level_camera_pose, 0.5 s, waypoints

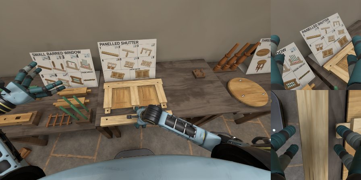R 16 624 220, -26 93 27, -6 -30 95, 64, tips 19 -40 131, 19 40 131, -19 41 131, -19 -40 131. L -352 316 280, 52 7 85, 82 25 -52, 112, tips 19 66 131, 19 -66 131, -19 -66 131, -19 66 131. Base. Camera 676, 0 83 56, 100 0 0
R504656305474593527494470595064t500500500i500500500m500500500r500500500 L412579320552507585582525448112t500500500i500500500m500500500r500500500 B500500500

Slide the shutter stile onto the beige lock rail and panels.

R504658305493585552491447584064
